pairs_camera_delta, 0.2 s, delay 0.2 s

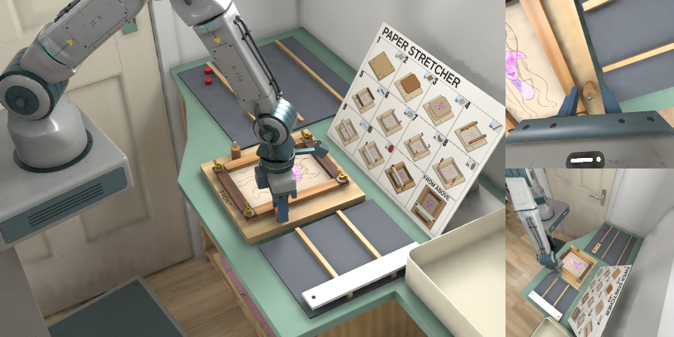R 57 84 1468, 7 76 64, 21 62 -76, 38. Base. Camera 1065, -7 -76 -64

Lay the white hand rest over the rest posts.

position x=+13 y=-15 z=-44 rotation rx=-0.1 ry=-1.8 rz=-1.0 | base forward=+0 left=+0 turn_left=+0.0
